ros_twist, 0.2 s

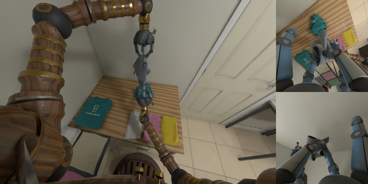R 695 66 1069, 89 15 43, -13 99 -8, 0, tips 0 -7 180, 128 0 172, 0 13 183, -116 0 177. L 752 93 1321, 0 -2 -100, 21 -98 2, 1, tips 0 12 178, 115 0 177, 10 -9 179, -116 0 177. Base. Head 11 49. Camera 113 15 1672, 64 12 -76, 18 -98 0

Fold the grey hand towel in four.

right_twist: {linear: {x: 0.004, y: -0.037, z: 0.032}, angular: {x: -0.27, y: 0.10, z: 0.52}}
right_gripper: {position: 0.000}
right_thumb: {thumb_x: 0.000, thumb_y: 0.000, thumb_z: 0.000}
right_index: {index_x: -0.007, index_y: 0.000, index_z: 0.002}
right_middle: {middle_x: 0.000, middle_y: 0.000, middle_z: 0.000}
right_ring: {ring_x: 0.000, ring_y: 0.000, ring_z: 0.000}
left_twist: {linear: {x: -0.009, y: 0.036, z: -0.018}, angular: {x: -0.05, y: 0.00, z: -0.24}}
left_gripper: {position: 0.000}
left_thumb: {thumb_x: 0.000, thumb_y: 0.000, thumb_z: 0.000}
left_index: {index_x: 0.000, index_y: 0.000, index_z: 0.000}
left_middle: {middle_x: 0.000, middle_y: 0.000, middle_z: 0.000}
left_ring: {ring_x: 0.000, ring_y: 0.000, ring_z: 0.000}
cmd_vel: {linear: {x: 0.000, y: 0.000}, angular: {z: 0.00}}
head: {pan: 0.00, tilt: 0.00}
